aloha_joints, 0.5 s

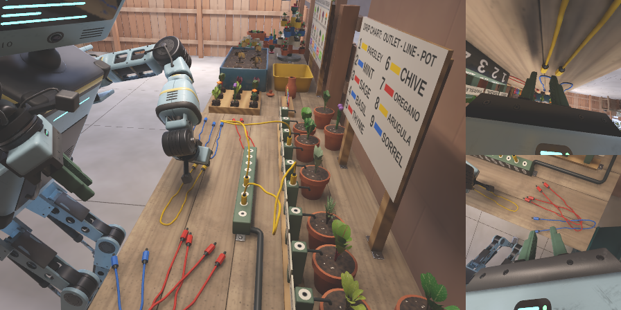R joints 126 84 -57 128 108 -92 14, 403 -344 1066, 39 25 -89, 55 -83 1, 27. L joints 139 -1 -126 91 95 -98 -18, 501 120 841, 14 70 -70, -98 20 0, 27. Torso joints 340. Base. Camera 691 -724 1370, -9 86 -50, 99 11 2
[2.427, -0.013, -2.203, 1.592, 1.658, -1.707, -0.311, 0.24, 2.202, 1.470, -0.995, 2.228, 1.877, -1.611, 0.249, 0.25, 0.340, 0.000, 0.000, 0.000]

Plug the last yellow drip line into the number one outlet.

[2.393, -0.011, -2.254, 1.580, 1.635, -1.658, -0.287, 0.24, 2.208, 1.461, -0.990, 2.221, 1.880, -1.621, 0.252, 0.25, 0.337, 0.000, 0.000, 0.000]
